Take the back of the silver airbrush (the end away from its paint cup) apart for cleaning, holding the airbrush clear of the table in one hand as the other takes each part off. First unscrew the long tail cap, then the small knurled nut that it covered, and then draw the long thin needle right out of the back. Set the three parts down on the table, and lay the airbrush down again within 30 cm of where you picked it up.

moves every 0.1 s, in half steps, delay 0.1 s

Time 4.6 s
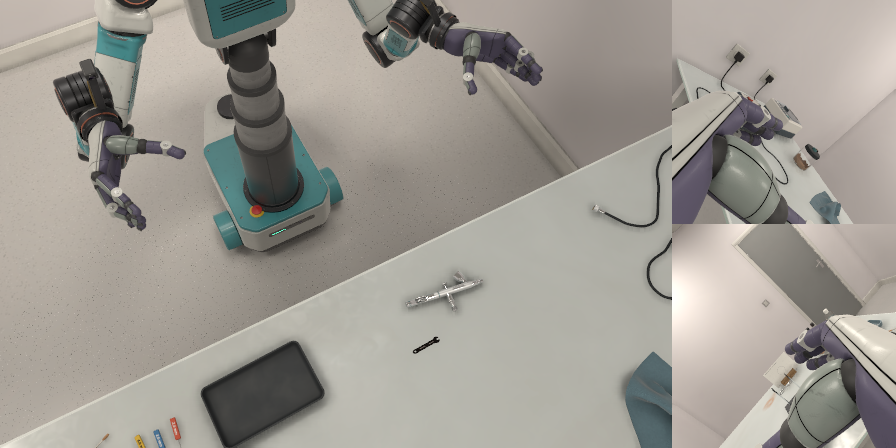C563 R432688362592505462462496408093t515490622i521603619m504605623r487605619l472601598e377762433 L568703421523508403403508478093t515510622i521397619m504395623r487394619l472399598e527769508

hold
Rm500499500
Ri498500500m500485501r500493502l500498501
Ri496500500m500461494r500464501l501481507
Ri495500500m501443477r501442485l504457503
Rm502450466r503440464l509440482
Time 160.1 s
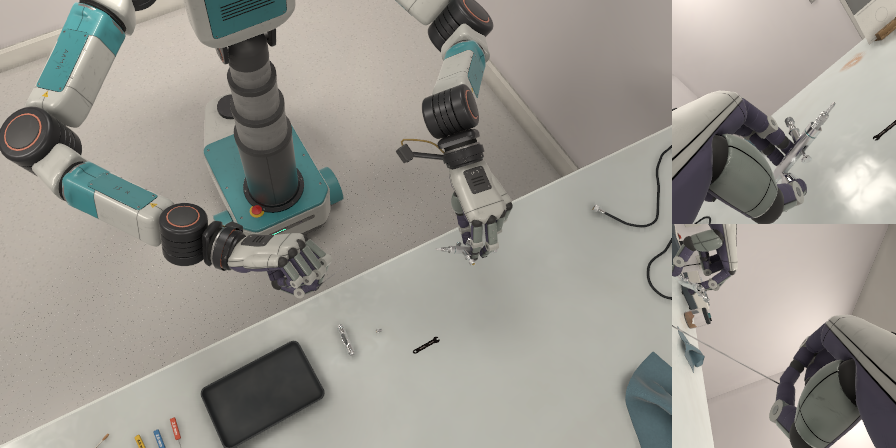C563 R491713328562550439572433518000t517543602i520552602m507534579r492530572l482531564e375709395 L553730356512592463468539586021t515471622i523435622m506434623r492471564l483469556e558724471

R513534461540536501500e535406480 L506522497527502493500
R513540459544540502500e551410482 L505524495529502494500
R516546456548546502500e570412485 L504526497529502492500
R516550456548550502500e588422487 L504528497530502490500
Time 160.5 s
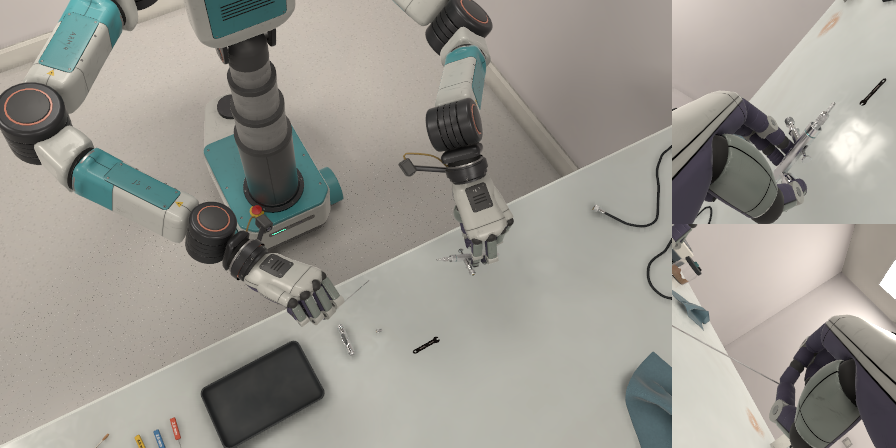C563 R494722319545570445570434473000t517543602i520552602m507534579r492530572l482531564e382689390 L555735356517597484471520594021t515471622i523435622m506434623r492471564l483469556e555718465

R517550458546550502500 L504528497527502491500
R515548462544548502500e601456497 L502526498523502493500e486490484
R516548466540548501500e595488500 L500524498519502494500e484488480
R518546472536546501500e583520498 L500522498512500498500
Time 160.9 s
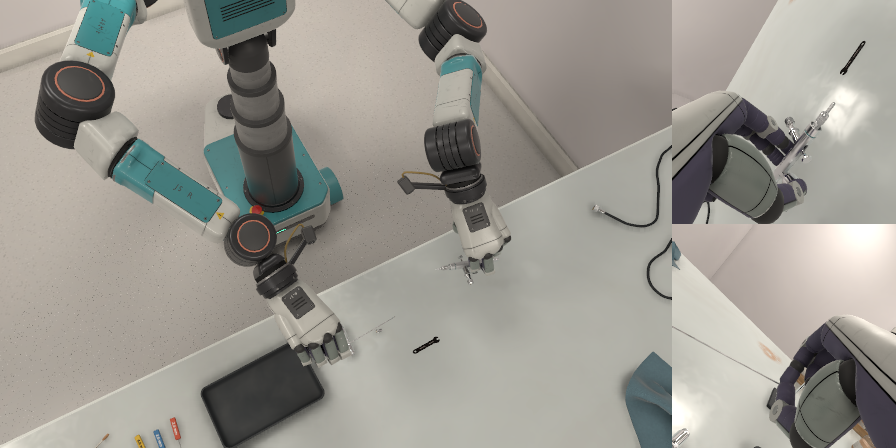C563 R496734310526588459552452429000t517543602i520552602m507534579r492530572l482531564e403676388 L556742356523597503474503596021t515471622i523435623m506434623r492471564l483469556e551714458

R515544478534542500500e574534501 L498516500504500499500
R512548483532538502500e576540504 L498522502
R512540487528534502500 L500520502
R509542493518526500500 L500522502t502477491
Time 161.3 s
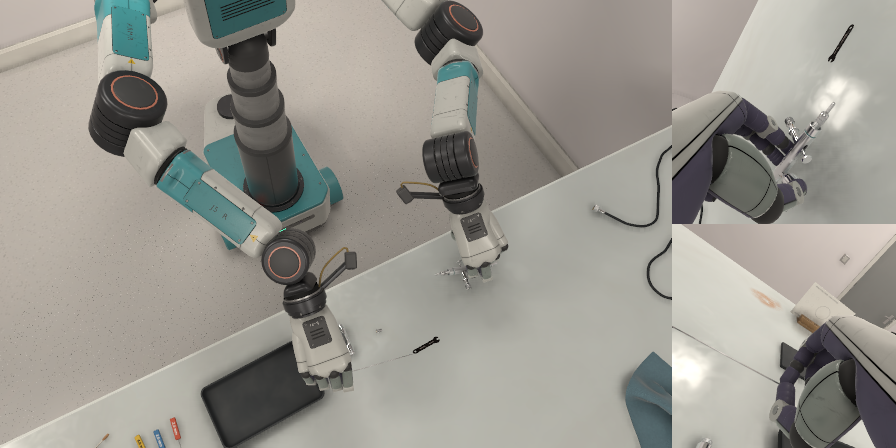C563 R498744306515596477526473407000t517543602i520552602m507534579r492530572l482531564e420682389 L556747356524597507473500596021t515471622i523435623m506434623r492471564l483469556e549714456

R502544496508512499500 L498520498
R498544500 L498518500
R498536500 L498512500
R500528502498500500500 L500510500
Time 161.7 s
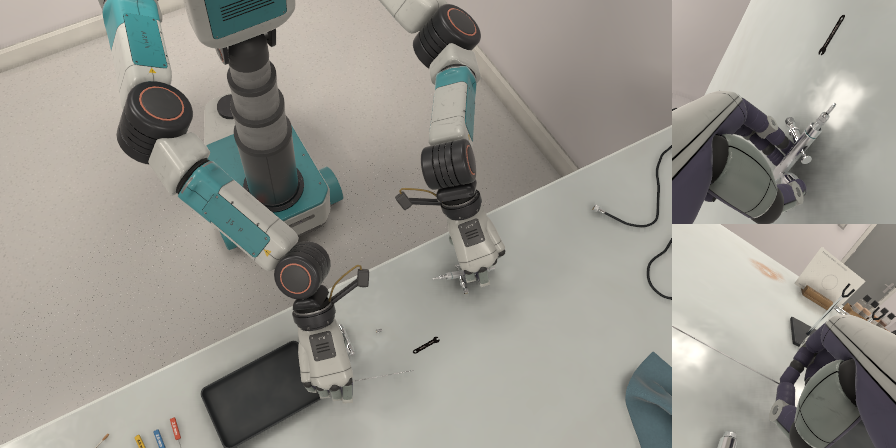C563 R499754305513597482518480404000t517543602i520552602m507534579r492530572l482531564e428690390 L556752356524597507474500596021t515471622i523435622m506434623r492471564l483469556e549717457

R500518502 L500508502
R500510500
R502506502
R502504502
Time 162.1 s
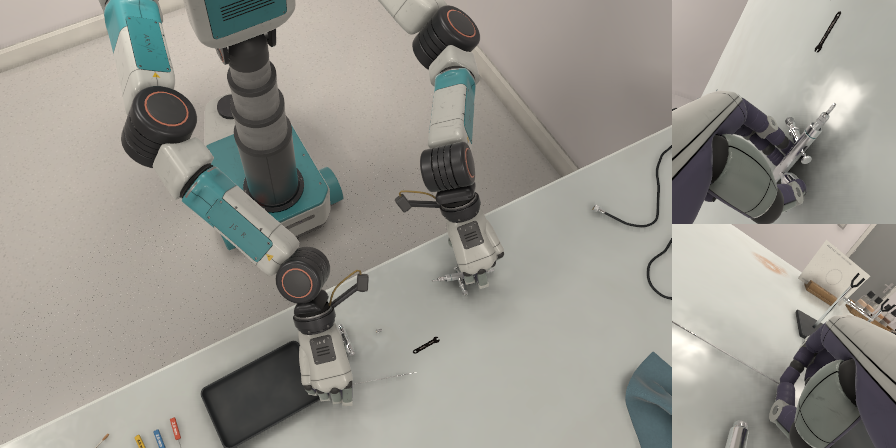C563 R499758305513597481518479404000t517543603i520552602m507534579r492530572l482531564e428693390 L556753356524597507474500596021t515471622i523435622m506434623r492471564l483469556e549718457

hold
hold
hold
R500500502t500501500i500499499m500500501r500499500l501500502 L500500500t501488496i499505499m500506498r500500499
